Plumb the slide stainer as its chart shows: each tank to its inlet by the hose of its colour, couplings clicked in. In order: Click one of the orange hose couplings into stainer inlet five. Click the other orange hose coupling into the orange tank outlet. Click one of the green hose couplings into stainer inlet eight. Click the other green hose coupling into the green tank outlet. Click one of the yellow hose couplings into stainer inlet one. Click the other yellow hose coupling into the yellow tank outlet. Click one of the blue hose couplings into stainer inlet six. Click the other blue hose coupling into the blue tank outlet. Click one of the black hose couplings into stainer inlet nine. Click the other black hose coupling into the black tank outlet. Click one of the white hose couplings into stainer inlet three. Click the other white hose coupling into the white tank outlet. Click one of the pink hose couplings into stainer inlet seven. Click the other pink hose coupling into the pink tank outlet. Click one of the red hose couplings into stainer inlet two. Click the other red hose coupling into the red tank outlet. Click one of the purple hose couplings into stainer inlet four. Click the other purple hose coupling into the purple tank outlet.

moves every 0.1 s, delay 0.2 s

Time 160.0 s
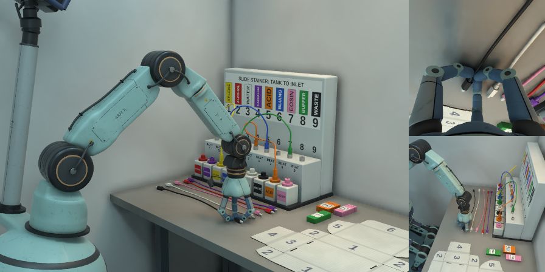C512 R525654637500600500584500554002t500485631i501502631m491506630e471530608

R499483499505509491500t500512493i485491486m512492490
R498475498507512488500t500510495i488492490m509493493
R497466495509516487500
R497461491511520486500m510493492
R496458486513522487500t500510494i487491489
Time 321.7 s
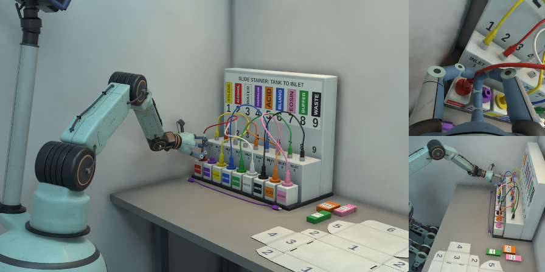C512 R501620754574527562564500423000t500487631i503502632m494506631e439549649

Rt500513491i484491484m513490486
R500503500t500502497i500500495m500498496
R500501500t500494501i513507501m490504501
R499499500t500493501i515508501m489504502
R499497499t500492502i517508502
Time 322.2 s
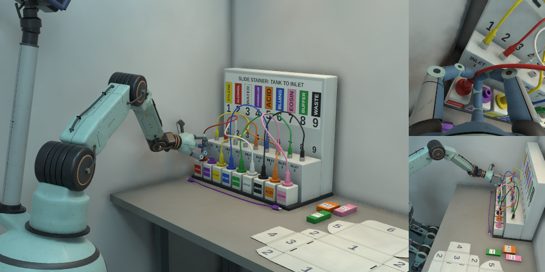C512 R501620754574527562564500423008t500485631i508505631m491508630e439549649

R499497499t500496501i508504501m492502502
R496497497t500499500i502501500m494501501
R491497493t500501500m498500500
R485494487501501500500m501500500
R482491482t500494500i505503500m496503500
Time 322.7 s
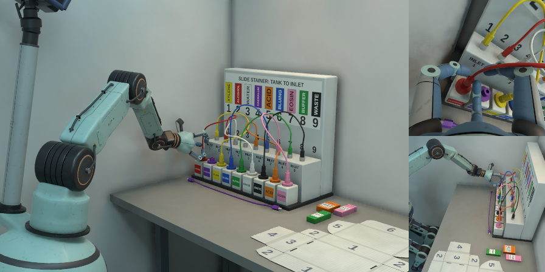C512 R499618752574527562564500423026t500479632i518510632m481510633e439547648

R483492478499501500500t500486503i515509508m486509507
R488493474497500500500t500480511i525514514m475514514
R501496465493498500500t500470513i529517512m471517512
R514499456487496500500t500469510i526515507m474515507
R522501450481492500500t500477504
